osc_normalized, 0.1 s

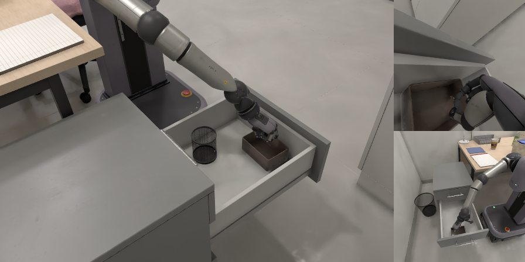R 581 104 384, 0 0 -100, 87 50 0, 0, tips 14 32 90, 16 44 91, 6 38 54, -8 35 49. Camera 1141 -521 1213, -61 40 -69, 59 80 -6

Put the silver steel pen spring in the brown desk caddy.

[0.000, 0.000, 0.000, 0.000, 0.000, 0.000, 1.00, 0.000, 0.000, 0.000, 0.000, 0.000, 0.000, 0.000, 0.000, 0.000, 0.000, 0.000, 0.000]
